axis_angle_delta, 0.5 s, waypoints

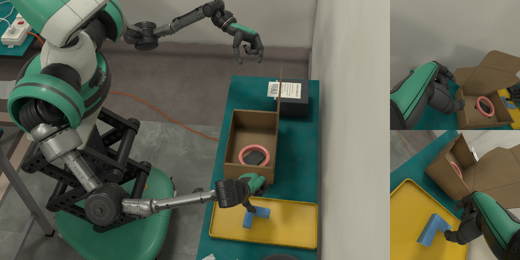R 622 -225 65, 35 0 -94, 9 100 4, 32, tips 15 14 124, 15 80 126, 6 44 74, -10 40 66, -22 39 60. L 563 206 230, 17 -82 -55, -98 -20 -1, 29, tips 15 -16 124, 15 -77 125, 6 -43 74, -10 -40 66, -22 -39 59. Base. Camera 682 -970 1236, -18 64 -75, 98 17 -9

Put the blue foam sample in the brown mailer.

right position: 0.6 -0.8 -0.8; rotation: -0.76 -0.53 -0.38 0.3; thumb: 0.0 0.0 0.0; index: 0.0 0.0 0.0; middle: 0.0 0.1 0.0; ring: 0.0 0.0 0.0; little: 0.0 0.0 0.0
left position: 0.0 0.0 0.0; gripper: 2.9; thumb: 0.0 0.0 0.0; index: 0.0 0.0 -0.1; middle: 0.0 0.1 0.0; ring: -0.1 0.0 0.0; little: 0.0 0.0 0.0
